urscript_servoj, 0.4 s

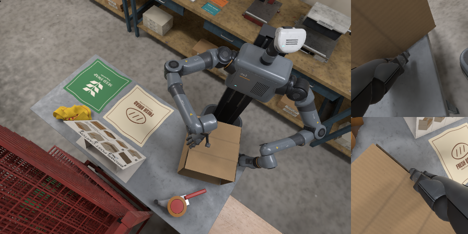R joints 76 61 -62 93 -86 97 -55, 522 -95 255, -15 59 -79, 17 -78 -61, 28, tips 58 103 74, 33 142 97, 6 153 101, -22 144 97. L joints 10 54 -31 121 66 -70 -33, 441 185 8, -4 16 -99, -23 96 16, 26, tips 58 -104 74, 33 -140 100, 6 -153 101, -22 -145 97. Torso joints 660. Base. Camera 921 -151 1299, -40 -13 -91, -45 89 7
servoj([1.3311, 1.0718, -1.0808, 1.6290, -1.5060, 1.6846, -0.9615]) # right
rq_move(181) # right
set_thumb([0.058, 0.103, 0.074]) # right
set_index([0.033, 0.142, 0.097]) # right
set_middle([0.006, 0.153, 0.101]) # right
set_ring([-0.022, 0.144, 0.097]) # right
servoj([0.1831, 0.9410, -0.5464, 2.1051, 1.1436, -1.2253, -0.5795]) # left
rq_move(185) # left
set_thumb([0.058, -0.104, 0.074]) # left
set_index([0.033, -0.140, 0.100]) # left
set_middle([0.006, -0.153, 0.101]) # left
set_ring([-0.022, -0.145, 0.097]) # left
set_torso([0.660])
set_base([0.000, 0.000, 0.0000])

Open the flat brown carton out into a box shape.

servoj([1.2847, 1.1454, -1.0495, 1.6197, -1.4649, 1.6595, -1.0470]) # right
rq_move(182) # right
servoj([0.1851, 0.9402, -0.5487, 2.1044, 1.1412, -1.2270, -0.5773]) # left
rq_move(182) # left
set_index([0.033, -0.143, 0.097]) # left
set_middle([0.006, -0.154, 0.100]) # left
set_base([0.000, 0.000, 0.0001])
